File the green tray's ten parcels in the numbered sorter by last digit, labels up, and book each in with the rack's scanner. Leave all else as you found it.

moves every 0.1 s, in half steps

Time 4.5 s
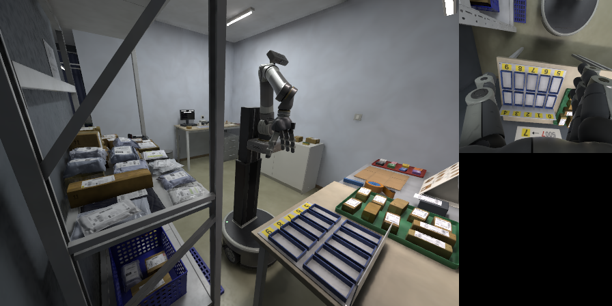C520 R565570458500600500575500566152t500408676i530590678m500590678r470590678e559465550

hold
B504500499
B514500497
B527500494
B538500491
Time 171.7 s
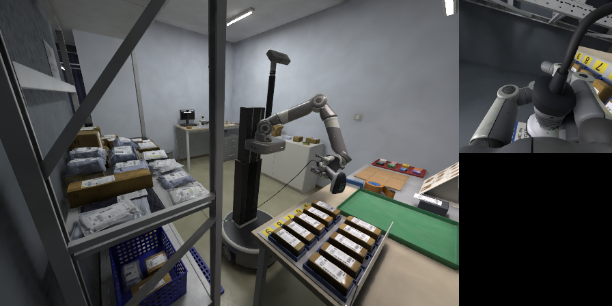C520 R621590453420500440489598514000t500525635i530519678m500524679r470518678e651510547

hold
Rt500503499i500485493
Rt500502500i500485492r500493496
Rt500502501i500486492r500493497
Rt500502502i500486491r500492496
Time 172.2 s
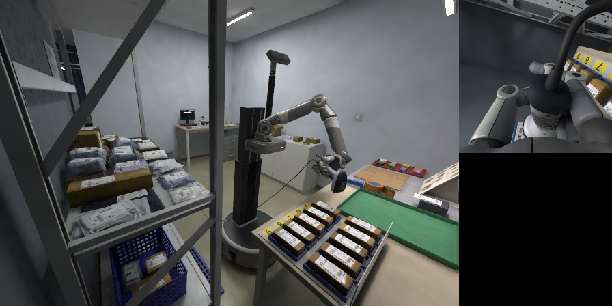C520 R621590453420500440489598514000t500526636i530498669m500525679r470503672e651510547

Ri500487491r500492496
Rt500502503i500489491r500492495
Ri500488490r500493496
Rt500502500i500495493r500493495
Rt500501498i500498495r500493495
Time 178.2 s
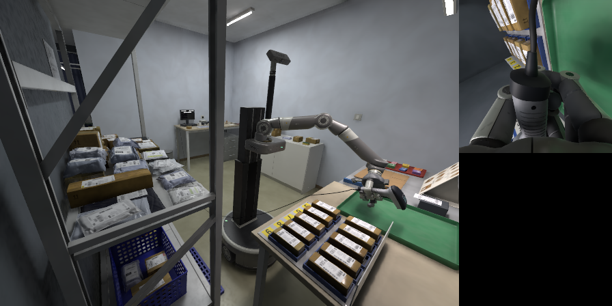C520 R683628434444549434561579507000t500524623i530477634m500519678r470463634e656539529

R519518494505496491500
R514512496
R508506499
R502502499501500497500
hold
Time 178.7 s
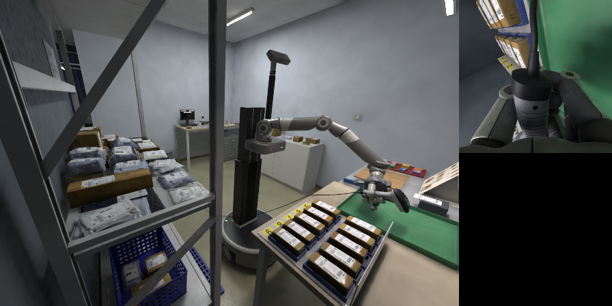C520 R686631433447553434564577510000t500526625i530477634m500519678r470463634e656541528

hold
hold
hold
hold
hold
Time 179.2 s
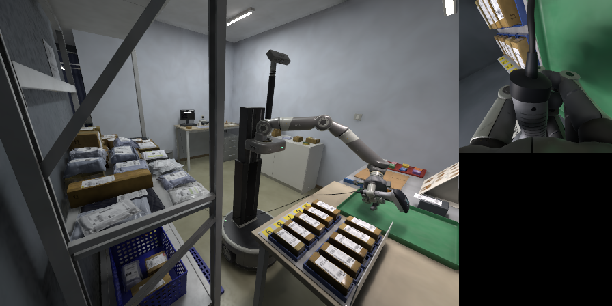C520 R686631433447553434564576510000t500526624i530477634m500520678r470463634e655541528

hold
hold
hold
Rt500502498i500499498r500502500
Rt500504490i500497492r500507502
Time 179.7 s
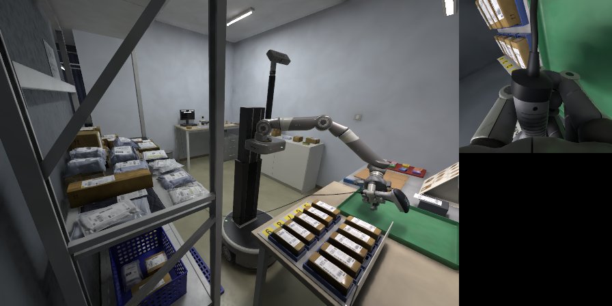C520 R686631433447553434564576510000t500526625i530477634m500520678r470463634e655541528

Rt500505489
Rt500505488i500498493
Rt500504489i500500494r500503501
Ri500500494r500503500
Rt500503492i500500494r500503500
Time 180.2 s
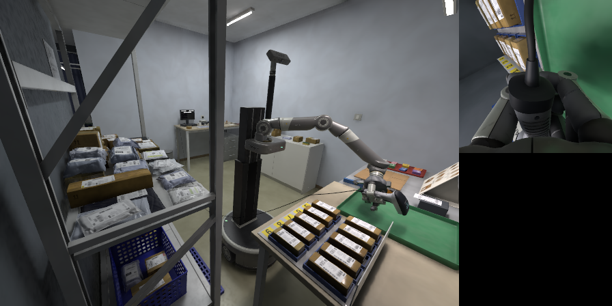C520 R686631433447553434564576510000t500530618i530474623m500523679r470471636e655541528

hold
hold
hold
Rt500500505
Rt500498505r500502500
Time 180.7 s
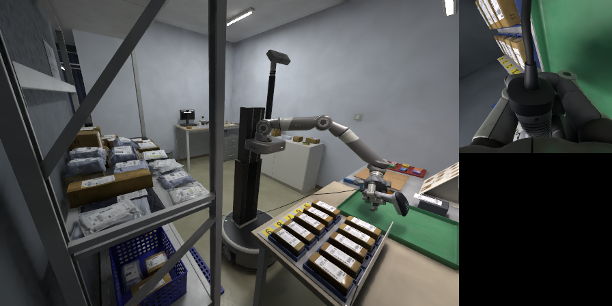C520 R686631433447553434564576510000t500530619i530474619m500524679r470474637e655541528

Rt500496505r500503500
Rt500496503r500504501
Rt500497501i500501500r500504501
Rt500499500
Rt500503499r500503500
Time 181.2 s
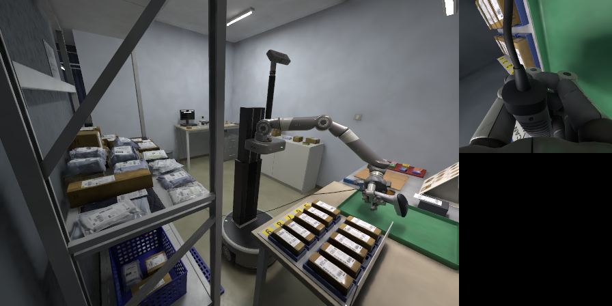C520 R686631433447553434564576510000t500526623i530475619m500520678r470479638e655541528

Rt500506499r500503500
Rt500506501r500504500
Rt500506497r500504500
Rt500503493r500504500
Rt500501493r500503500
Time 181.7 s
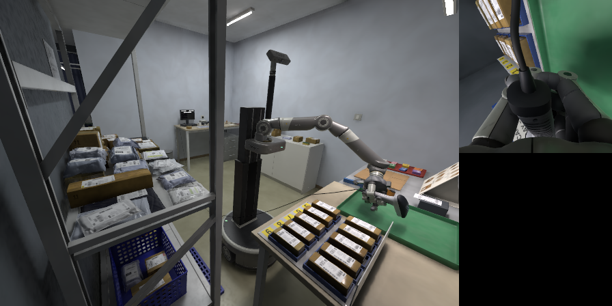C520 R686631433447553434564576510000t500531622i530475619m500524679r470485638e655541528

R503498503t500499495r500503500
R506498504t500498497r500503500
R510500507t500499500r500504500e497502497
R511500510t500501504r500504500
R512498512t500502506r500504500
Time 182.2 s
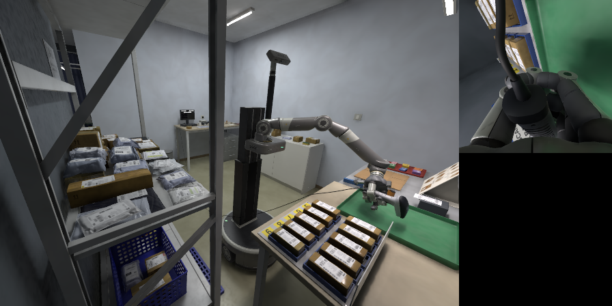C520 R688631435447553434564576510000t500529621i530475619m500521678r470490638e656542528

Rr500503500
Rt500501500r500503500
R499500498r500503500
Rr500504499
Rt500501500r500504499
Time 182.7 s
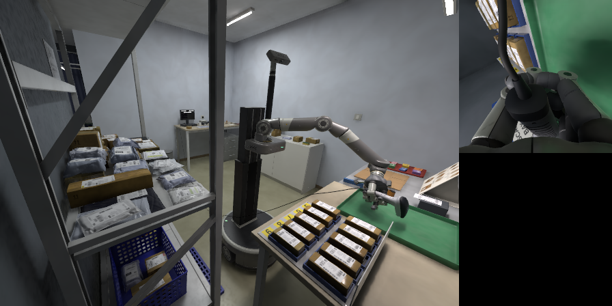C520 R689631436447553434564576510000t500529622i530475619m500523679r470495638e656543528

R500500500500500500500t500501502r500504500
Rt500501502r500503500
Rt500499496r500503500
Rt500497497r500503499
Rt500499496r500504499
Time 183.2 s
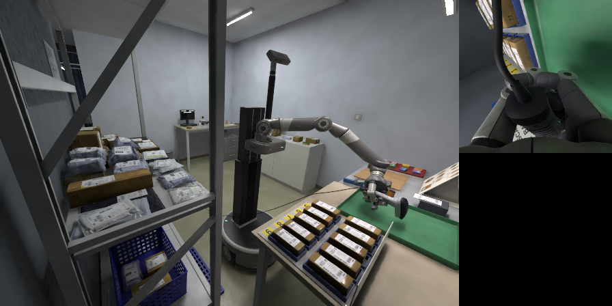C520 R689632436447553434564577510000t500528622i530475619m500522678r470499637e656543529

Rt500501498r500504499
Rt500500494
Rt500499495r500503500
Rt500499495r500503499
Rt500502500r500504499
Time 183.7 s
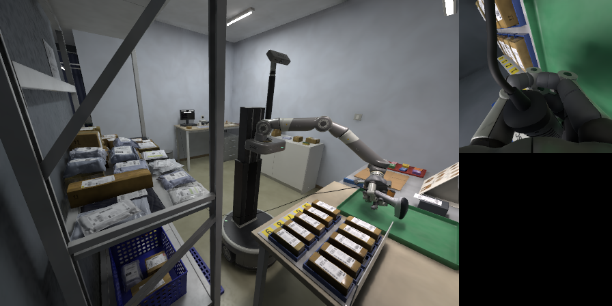C520 R689632436447553434564577510000t500527619i530475619m500520678r470504636e656543529

Rt500503502r500504499
Rt500502499
R500500500r500503499
R500504500t500501500r500503499
R500504500502500499500t500502503r500504499
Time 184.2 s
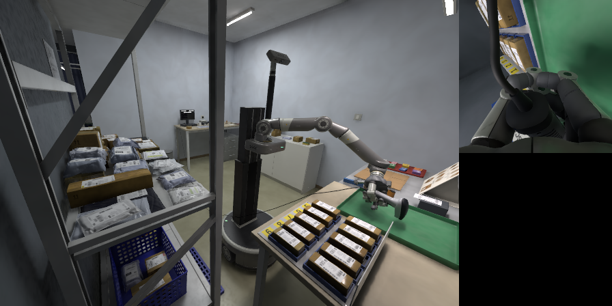C520 R689632436447553434564577510000t500528620i530475619m500521678r470509634e656543529

R500502500t500502503r500503499
Rt500501500r500503499
R500500500500500500500r500503499
Rt500501500r500503499
R500498500t500501502r500503499
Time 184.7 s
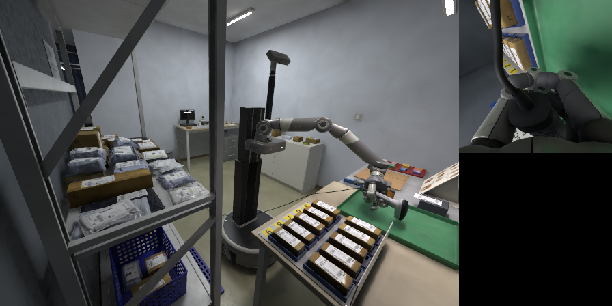C520 R689633436447553434563577510000t500529621i530475619m500522678r470513633e656544528

Rr500503499
Rt500500499r500503499
Rr500503498
Rt500500499r500503498
Rt500501501r500503498
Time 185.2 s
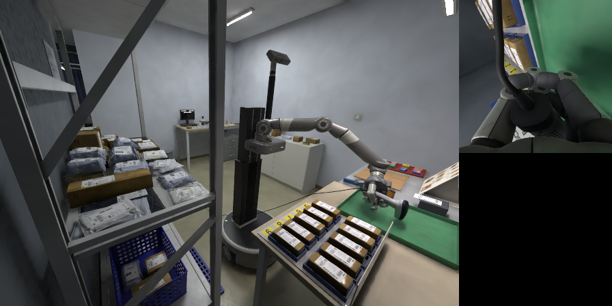C520 R689632436447553434563577510000t500529621i530475619m500521678r470518630e656544528

Rr500503499
Rt500500496r500503499
Rt500500497r500503499
Rt500500499r500503498
Rt500501501r500503498
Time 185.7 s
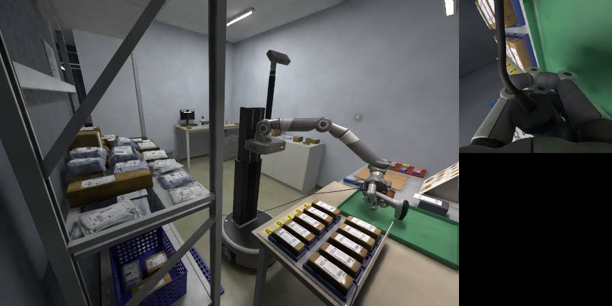C520 R689632436447553434563577510000t500528621i530475619m500521678r470522629e656544528

Rt500501500r500503498
Rt500500495
Rt500500496r500503498
Rt500501499r500503498
Rt500501499r500503498
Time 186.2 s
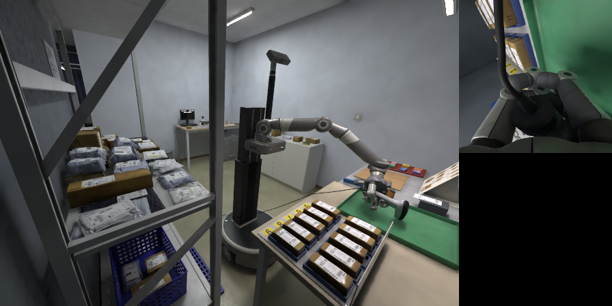C520 R689632436447553434563577510000t500528621i530475619m500521678r470526626e656544528

hold
Rt500501498
Rt500501499
Rt500501500
Rt500501502
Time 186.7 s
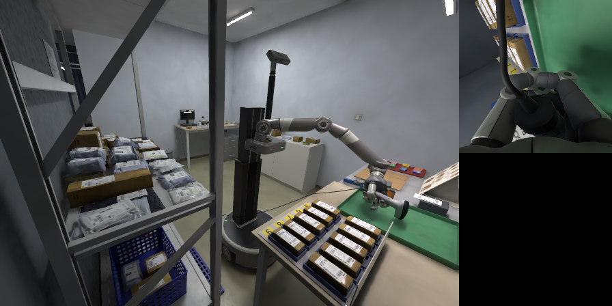C520 R689632436447553434563577510000t500528621i530475619m500521678r470528625e656544528

hold
Rt500501499
hold
hold
R500500500t500501500
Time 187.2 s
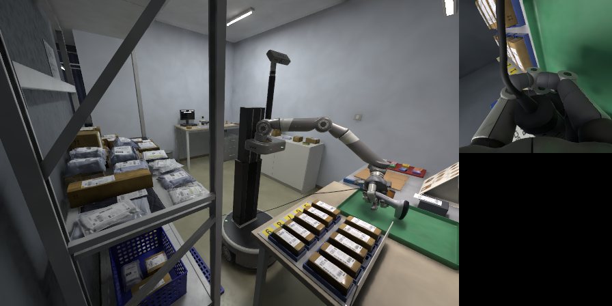C520 R689632436447553434563577510000t500528622i530475619m500521678r470528625e656544528

R498502501502500499500t500501501m500499500
R499506503506500499500t500500501m500501500r500501500
R501510502509500500500t500499502i500501501m500502500
R500512500511498500500t500497502i500502502m500503500r500502501
R498512501514496496500t500496501i500503502m500504500r500502501
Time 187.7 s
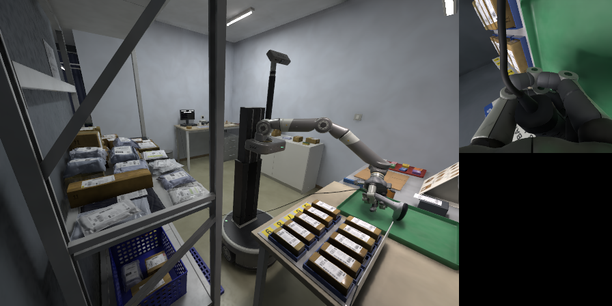C520 R689635436447557437562576517000t500527623i530476621m500524679r470530626e655545527

R499512503517496495500t500484523i500514527m500510499r500510527
R499512503518496492500t500460542i500535544m500519499r500534545
R498512501520496491500t500448545i500548545m500523499r500541543
R496510502523496492500t500439534i500545532m500516500r500534526
R496508500525496491500t500460518i500539516m500507500r500512511
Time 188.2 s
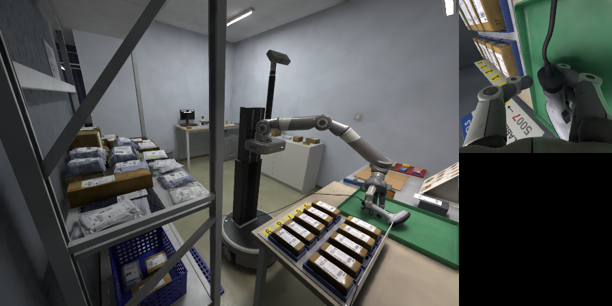C520 R688639437453569446565569531041t500483669i530519670m500546678r470571674e651539521

R496508500526496489500t500472506i500526508m500499501r500501505
R496510502527496486500t500486500i500522504m500498500r500495501
R495512502527498488500i500508502m500497500
R495512502527498488500
R496510500524498485500i500497500m500498500
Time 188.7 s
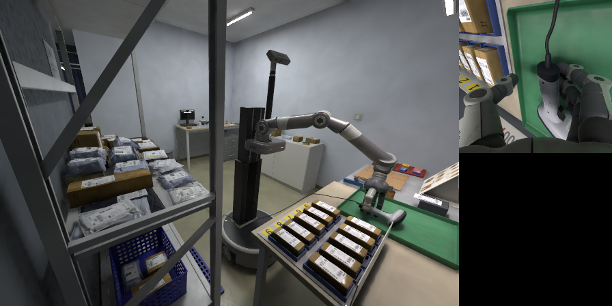C520 R688642437464587466572549550070t500453676i530547678m500546678r470565679e643534512

R496510500524498485500r500504499
R496510502524498485500
R498510501521500484500r500505499
R497510499519500483500
R497508499516500482500r500505500
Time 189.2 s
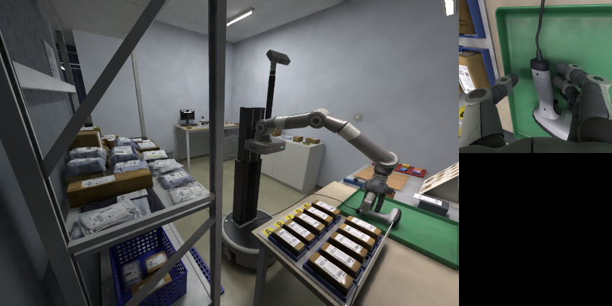C520 R687645438479596484577527558069t500453675i530545678m500545678r470568678e633531503

R497506499516500482500m500501500
R499506498514500483500r500501500
R499506498512500484500r500495500
R499506498509500485500r500493500
R499504498510500487500r500492501
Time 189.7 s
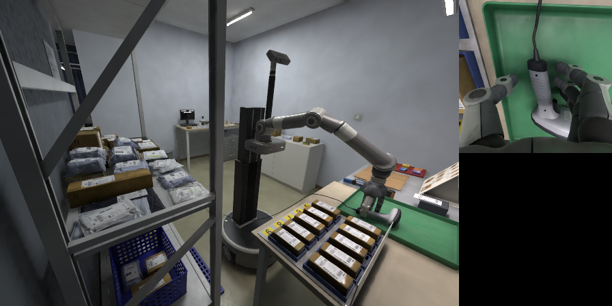C520 R687647438494600495580508560070t500453675i530545678m500546678r470566678e624530496

R499502498509500490500r500492501
R499502498507502490500r500492500
Rr500492500
R500502500502500495500r500493500
Rr500493500
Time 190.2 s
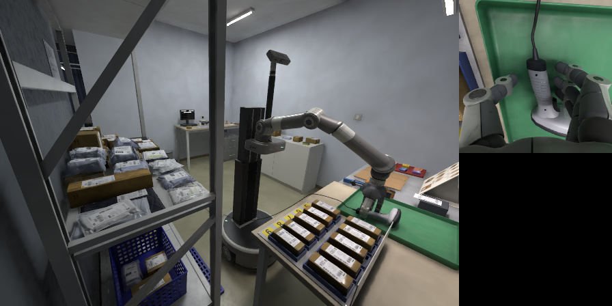C520 R687647438500600500580500560070t500453675i530545678m500546678r470555678e620531493

Rr500493500
Rr500493500
Rr500494500
hold
hold
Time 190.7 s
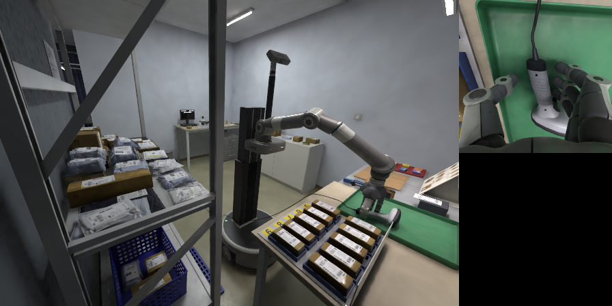C520 R687647438500600500580500560070t500453675i530545678m500546678r470547678e620531492

Rr500498500
hold
Rr500498500
hold
Rr500498500
R509500505500496500500r500498499
R518500505500492500500
R524500500501486502500
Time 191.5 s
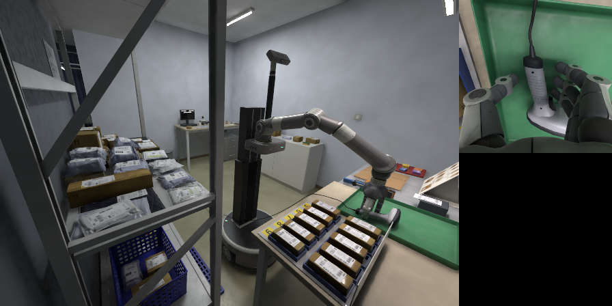C520 R689647438500600500578500562070t500453676i530545678m500546678r470544678e621532493

R523500492501482502500r500501501
R520500487500480500500r500501501
R519498483499480498500
R516500482500484500500
R515500485500488500500
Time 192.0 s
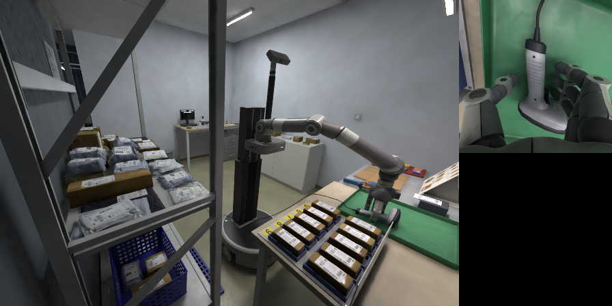C520 R695647434500600500565500576070t500453676i530545678m500546678r470545679e625540493

hold
R502500499
hold
hold
hold
R501502502
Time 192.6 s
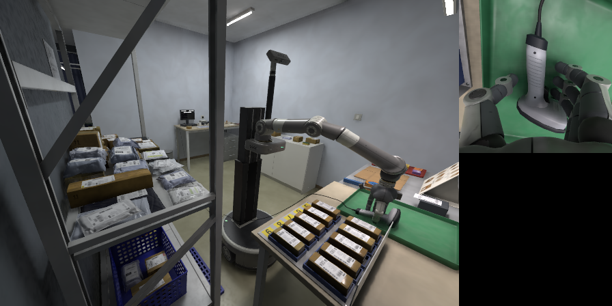C520 R696647434500600500564500577070t500453676i530545678m500546678r470545679e626542494

hold
hold
hold
Rt500510501i500489500m500489500r500503500
Rt500518501i500493503m500493503
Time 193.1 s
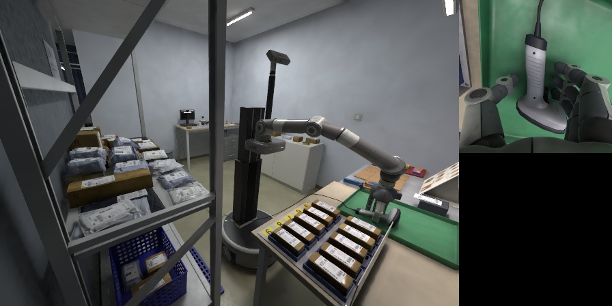C520 R696647434500600500564500577062t500456676i530541679m500542679r470546679e626542494

Rt500518501i500489501m500490501
Rt500516500i500489500m500489500
Ri500486498m500486498
Ri500487499m500487499
Ri500488499m500488499
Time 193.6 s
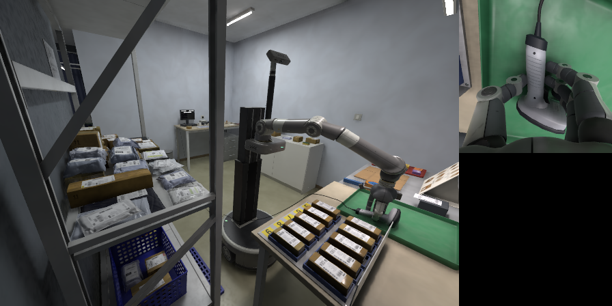C520 R696647434500600500564500577031t500473677i530526679m500527679r470548678e626542494

Rt500504499i500488498m500488499
Rt500507498i500487497m500488498
Rt500511496i500489497m500489497
Rt500515494
Rt500518493
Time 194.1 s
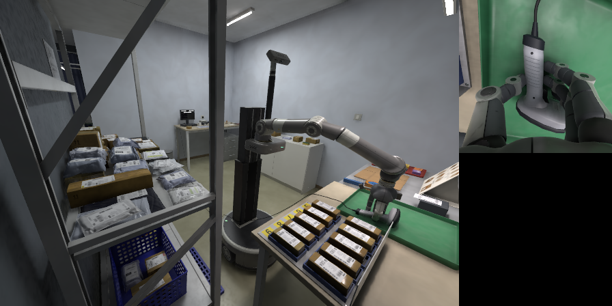C520 R696647434500600500564500577029t500472676i530523680m500525680r470548678e626542494

R500498500t500502499i500497498m500495498r500496499
R500492500i500496498m500495498r500488499
R500486500m500495498r500488500
R500484500t500501500i500497499r500488500
R500486500r500501500
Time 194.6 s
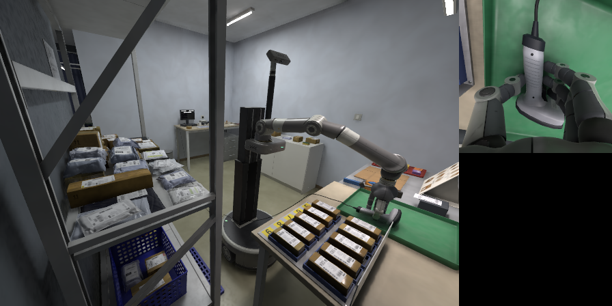C520 R696645434500600500564500577032t500469677i530523679m500524679r470537678e626541494

R500490500t500513496i500493498m500492497r500498499
Rt500524491i500487496m500487496r500494498
Rt500531487i500483494m500483494r500486497
Rm500482494
R500498500i500482493m500480493
Rr500491498
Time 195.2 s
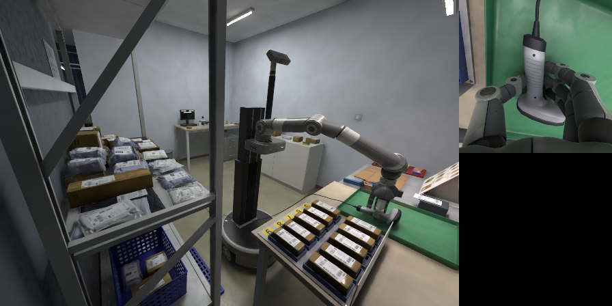C520 R696644434500600500564500577028t500473675i530523679m500524679r470534677e626540494

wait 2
Rr500513500
hold
Rr500514501
Ri500481493r500513500
Rt500526489r500503500
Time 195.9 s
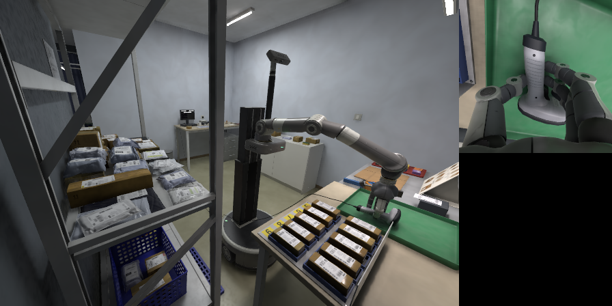C520 R696644434500600500564500577028t500474675i530523679m500525679r470549678e626540494

R500500500500498500500r500498499
hold
hold
hold
R500478500
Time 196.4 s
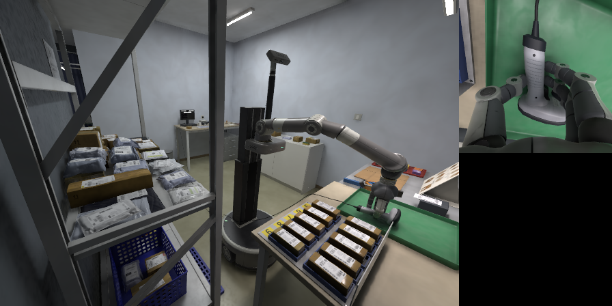C520 R696644434500600500564500577028t500474675i530523679m500525679r470548677e626540494

R500454500
R500426500
R498408501499500503500
R496396502493500510500
R494396507487502519500
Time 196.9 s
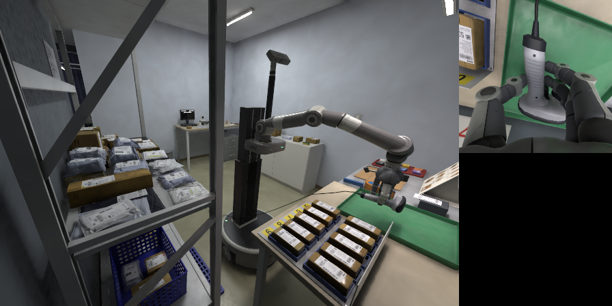C520 R696624434497600498563504577028t500474675i530523679m500526679r470548677e625528497

R481398511479502527500e520442541
R468406516475500533500
R452420519474500535500
R442436523472502536500
R437450525471502539500
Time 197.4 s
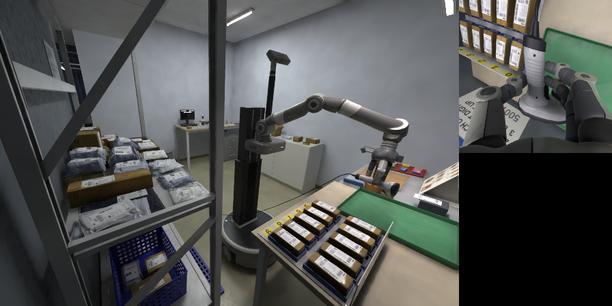C520 R683599439467590472557543570028t500475675i530523679m500526679r470547677e629510511

R432460525471502539500
R430472524473502538500
R430478524473502538500
R428484525471504539500
R426488526470504537500
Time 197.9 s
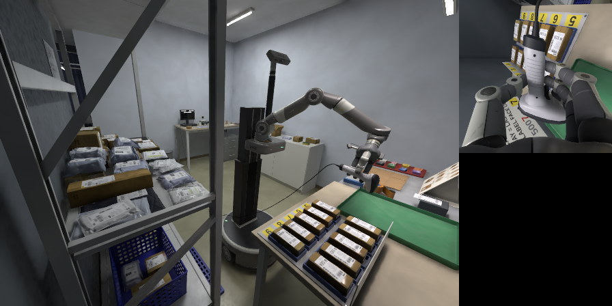C520 R663592445439563452538576553028t500475674i530523679m500526679r470547677e633500525

R426490526472502536500
R422490527473502538500
R421492528471502539500
R416492528470502537500
R408490529472502536500e523512523
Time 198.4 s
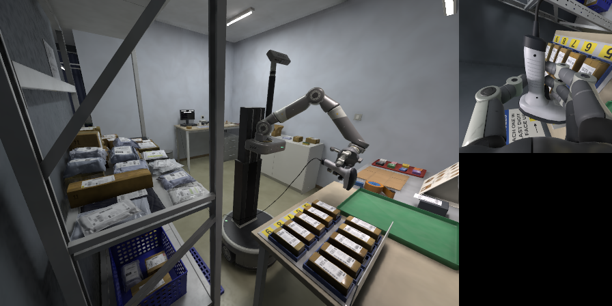C520 R640588452423526441509595530028t500475674i530524679m500526679r470547677e639500536

R404492531474502535500e521516517
R410502529478502529500
R425512524483502521500
R452520515490502513500
R477524508496502506500
